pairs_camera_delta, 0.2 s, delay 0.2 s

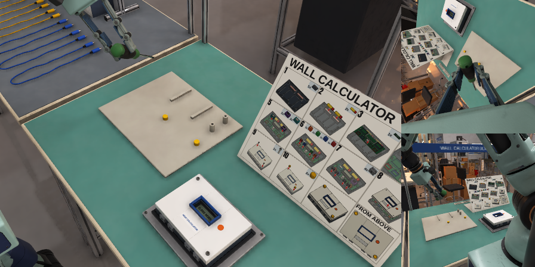R -193 -209 926, 51 75 41, -85 40 33, 32. Base. Camera 790, 0 -68 -73

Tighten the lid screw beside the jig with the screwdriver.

position x=+52 y=+49 z=-48 rotation rx=-14.9 ry=-5.9 rz=-5.4 grip=-32 | base forward=+0 left=+0 turn_left=+0.0
